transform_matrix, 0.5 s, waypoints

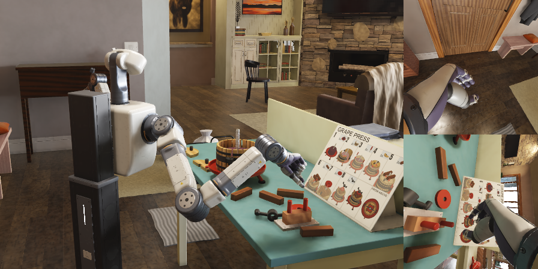R 218 -717 160, 23 -61 -76, 95 32 3, 18, tips 15 24 125, 15 70 125, 6 43 74, -10 40 66, -22 39 60. L 494 685 263, 57 38 -73, 72 -66 23, 27, tips 15 -26 125, 21 -67 125, 4 -67 125, -12 -68 121, -27 -70 109. Base. Camera -1202 -1196 714, 82 52 -25, 54 -84 0
right matrix: -0.227 0.946 0.233 0.218 0.721 0.324 -0.613 -0.717 -0.655 0.028 -0.755 0.160; gripper: 0.018; thumb: 0.015 0.024 0.125; index: 0.015 0.070 0.125; middle: 0.006 0.043 0.074; ring: -0.010 0.040 0.066; little: -0.022 0.039 0.060
left matrix: 0.392 0.719 0.575 0.494 0.651 -0.658 0.379 0.685 0.651 0.226 -0.725 0.263; gripper: 0.027; thumb: 0.015 -0.026 0.125; index: 0.021 -0.067 0.125; middle: 0.004 -0.067 0.125; ring: -0.012 -0.068 0.121; little: -0.027 -0.070 0.109
base: 0.000 0.000 0.000

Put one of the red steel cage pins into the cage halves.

right matrix: -0.253 0.941 0.226 0.219 0.703 0.339 -0.624 -0.733 -0.664 0.002 -0.748 0.089; thumb: 0.015 0.023 0.125; index: 0.015 0.070 0.126; little: -0.021 0.039 0.059
left matrix: 0.392 0.719 0.574 0.494 0.651 -0.658 0.379 0.685 0.651 0.225 -0.725 0.263; index: 0.021 -0.068 0.126; middle: 0.004 -0.068 0.125; ring: -0.012 -0.069 0.121
